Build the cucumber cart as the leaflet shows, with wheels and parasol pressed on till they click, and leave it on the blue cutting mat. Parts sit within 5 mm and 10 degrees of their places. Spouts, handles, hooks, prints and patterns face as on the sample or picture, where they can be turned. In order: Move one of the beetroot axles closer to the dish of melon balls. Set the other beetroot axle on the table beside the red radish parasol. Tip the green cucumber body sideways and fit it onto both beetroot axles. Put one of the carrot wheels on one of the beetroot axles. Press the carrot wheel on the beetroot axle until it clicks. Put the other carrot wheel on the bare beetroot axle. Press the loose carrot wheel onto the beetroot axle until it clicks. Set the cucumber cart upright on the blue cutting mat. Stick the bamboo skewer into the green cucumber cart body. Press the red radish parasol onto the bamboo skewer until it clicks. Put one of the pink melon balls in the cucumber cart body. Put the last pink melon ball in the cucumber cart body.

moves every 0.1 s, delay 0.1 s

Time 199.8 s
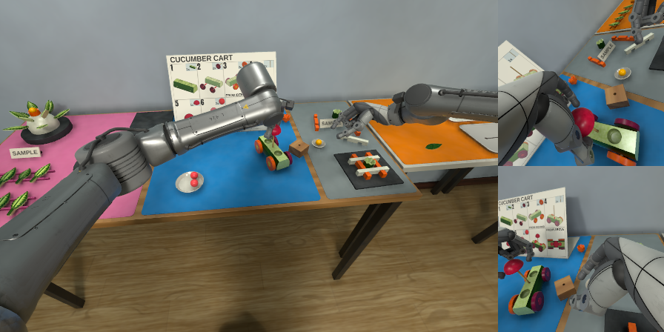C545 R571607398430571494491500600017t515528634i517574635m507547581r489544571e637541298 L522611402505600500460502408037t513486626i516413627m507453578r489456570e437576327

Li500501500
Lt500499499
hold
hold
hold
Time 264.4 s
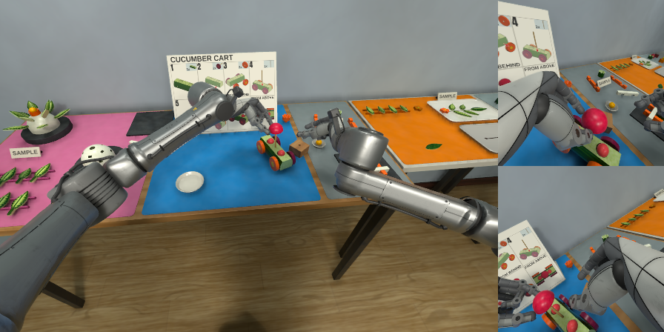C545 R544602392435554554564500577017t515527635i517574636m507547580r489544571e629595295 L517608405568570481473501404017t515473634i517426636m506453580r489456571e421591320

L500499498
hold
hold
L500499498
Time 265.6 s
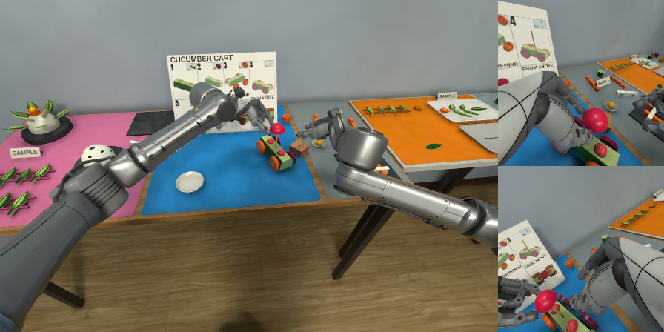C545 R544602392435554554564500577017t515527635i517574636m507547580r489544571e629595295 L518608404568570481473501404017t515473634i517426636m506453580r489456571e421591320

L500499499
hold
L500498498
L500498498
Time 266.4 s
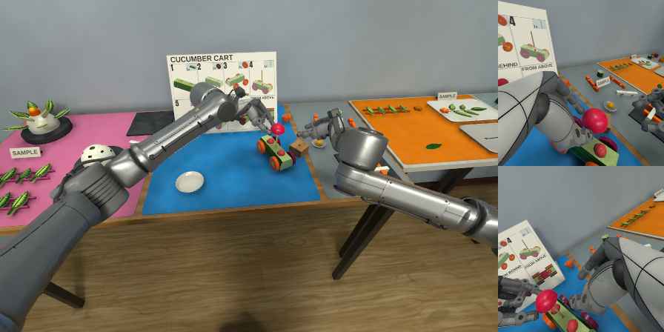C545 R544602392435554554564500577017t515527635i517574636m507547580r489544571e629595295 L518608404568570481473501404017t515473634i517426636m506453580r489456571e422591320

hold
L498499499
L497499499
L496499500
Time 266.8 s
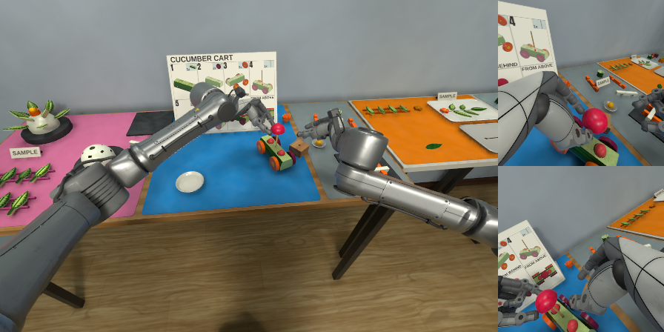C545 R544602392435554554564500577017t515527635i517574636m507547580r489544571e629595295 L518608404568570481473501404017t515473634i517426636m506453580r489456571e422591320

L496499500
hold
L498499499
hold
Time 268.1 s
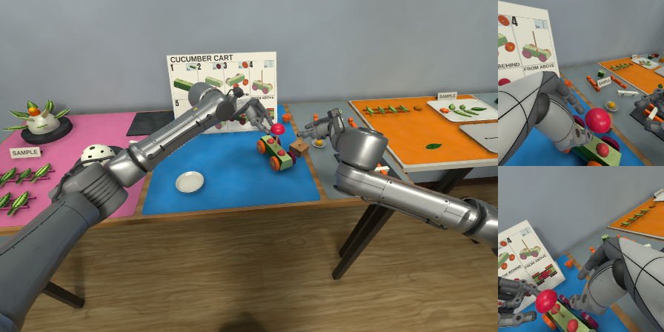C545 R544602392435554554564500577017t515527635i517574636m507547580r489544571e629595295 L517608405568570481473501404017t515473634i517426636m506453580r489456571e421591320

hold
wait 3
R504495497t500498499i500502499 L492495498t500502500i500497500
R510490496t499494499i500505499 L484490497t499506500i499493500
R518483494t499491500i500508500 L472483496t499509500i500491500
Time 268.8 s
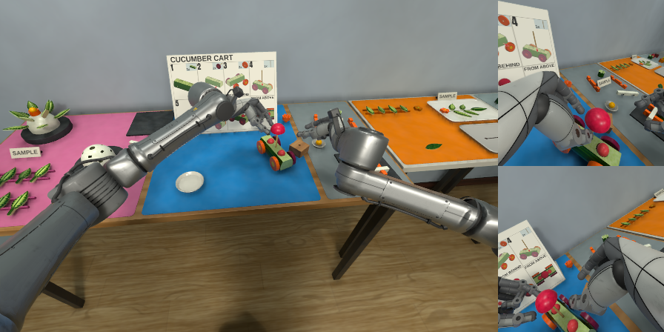C545 R544602391435554554564500577018t515527635i517575636m507547580r489544571e630595294 L516608405568570481473501404017t515473634i517426636m506453580r489456571e420591320

R522480492t499491500i500508500 L464478496t499508500i500492500
R520481492 L458475496i500495500
R515486494 L459475496
R507492497 L467481496
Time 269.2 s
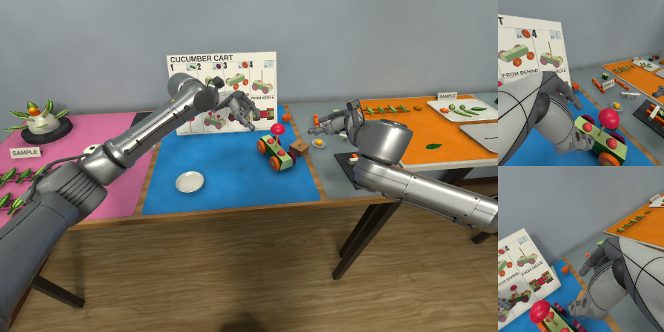C545 R552595389435554554564500577032t513518634i517584635m507547580r489544571e636588289 L503600404569570482473501404031t513482634i517416636m506453580r489456571e410588318

L478487498
L489493498
hold
hold
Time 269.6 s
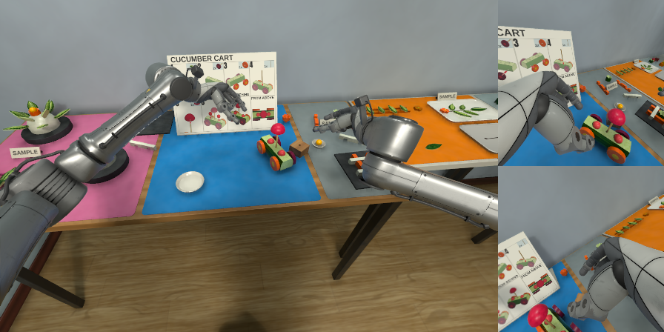C545 R554594389435554554564500577033t513517634i517584635m507547580r489544571e638586288 L493595403569570481473501404032t513483634i517415636m506453580r489456571e404585317

L499499499
hold
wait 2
L499500499
hold
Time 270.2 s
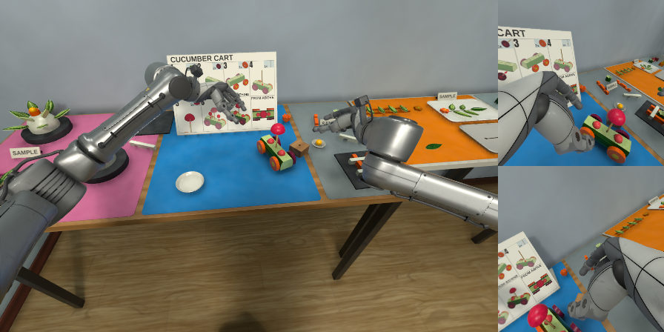C545 R554594389435554554564500577033t513517634i517584635m507547580r489544571e638586288 L493594403568570481473501404032t513483634i517415636m506453580r489456571e404585317

hold
hold
hold
hold
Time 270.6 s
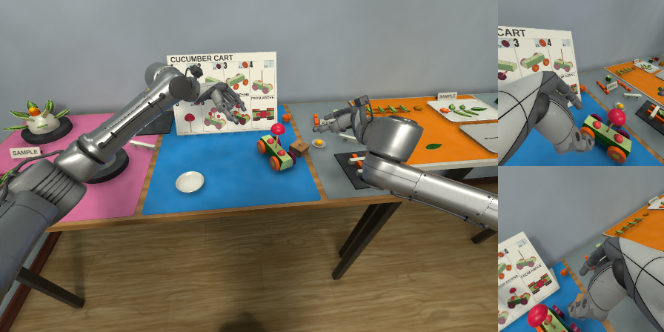C545 R554594389435554554564500577033t513517634i517584635m507547580r489544571e638586288 L493595403568570481473501404032t513483634i517415636m506453580r489456571e404585317

hold
hold
hold
hold
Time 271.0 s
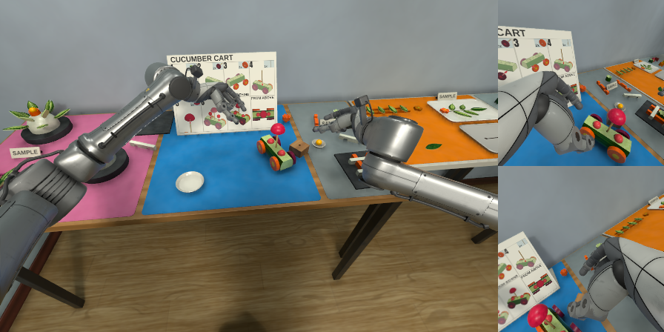C545 R554594389435554554564500577033t513517634i517584635m507547580r489544571e638586288 L493595403568570481473501404032t513483634i517415636m506453580r489456571e404585317

done
